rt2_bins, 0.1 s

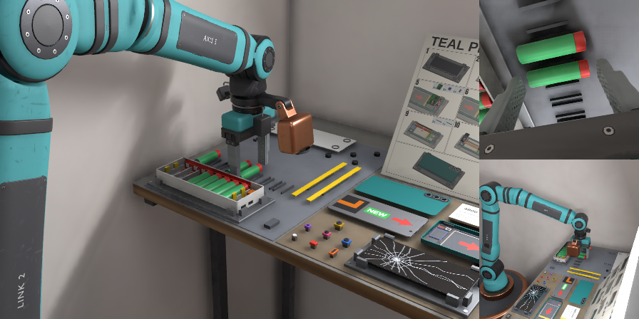R 677 -272 828, 0 0 -100, 82 -58 0, 76. Camera -405 -367 1337, 90 10 -41, 10 -100 -2

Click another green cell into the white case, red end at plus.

0 128 128 128 128 128 128 127
